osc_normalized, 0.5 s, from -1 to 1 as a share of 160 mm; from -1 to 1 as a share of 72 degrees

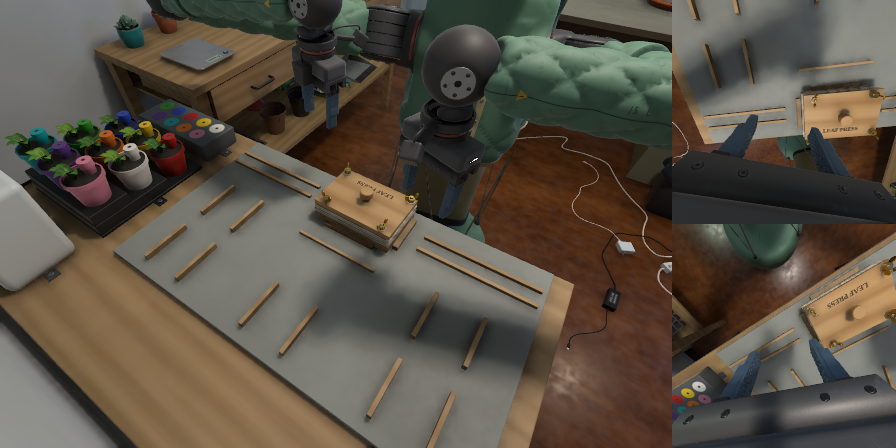R 477 -251 192, 0 0 -100, 50 87 0, 68. L 628 8 192, 0 0 -100, -50 -86 0, 70. Camera 1068 39 598, -60 -26 -75, -39 92 0

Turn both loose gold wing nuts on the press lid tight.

done
